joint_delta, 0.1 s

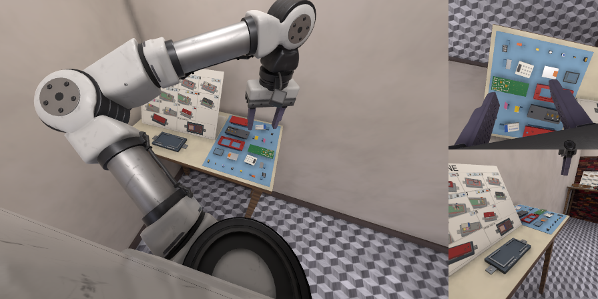R joints -69 114 62 118 55 100 101, 593 2 248, 0 0 -100, -35 94 0, 62. Torso joints 567. Camera 244 20 531, 62 17 -77, 27 -96 0

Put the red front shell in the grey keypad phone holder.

R487491551499535468440501
